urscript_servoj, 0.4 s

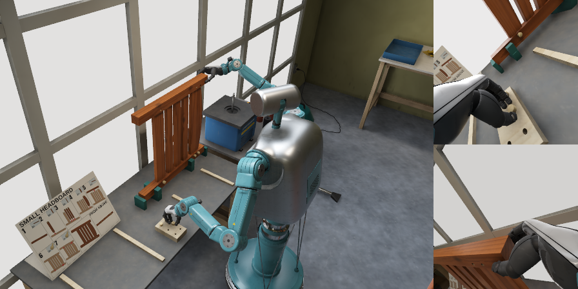R joints 90 50 -49 75 112 -56 43, 642 -215 542, 0 94 -34, 100 0 0, 38, tips 15 18 124, 20 71 126, 5 71 125. L joints -9 40 2 119 27 -59 19, 410 356 54, 0 0 -100, -100 1 0, 19, tips 16 -29 125, 21 -63 126, 4 -63 126. Torso joints 243. Base. Camera -380 1364 1474, 40 -70 -59, -85 -53 6
servoj([1.5781, 0.8642, -0.8474, 1.3124, 1.9548, -0.9739, 0.7573]) # right
rq_move(153) # right
set_thumb([0.015, 0.018, 0.124]) # right
set_index([0.020, 0.071, 0.126]) # right
set_middle([0.005, 0.071, 0.125]) # right
servoj([-0.1615, 0.6957, 0.0332, 2.0708, 0.4640, -1.0251, 0.3312]) # left
rq_move(205) # left
set_thumb([0.016, -0.029, 0.125]) # left
set_index([0.021, -0.063, 0.126]) # left
set_middle([0.004, -0.063, 0.126]) # left
set_torso([0.243])
set_base([0.000, 0.000, 0.0000])

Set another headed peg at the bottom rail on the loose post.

servoj([1.5778, 0.8633, -0.8481, 1.3107, 1.9548, -0.9756, 0.7563]) # right
rq_move(192) # right
set_thumb([0.017, 0.057, 0.111]) # right
set_index([0.019, 0.047, 0.118]) # right
set_middle([0.005, 0.055, 0.119]) # right
servoj([-0.1589, 0.6923, 0.0285, 2.0597, 0.4611, -1.0162, 0.3276]) # left
rq_move(255) # left
set_thumb([0.017, -0.050, 0.118]) # left
set_index([0.020, -0.045, 0.121]) # left
set_middle([0.004, -0.054, 0.123]) # left
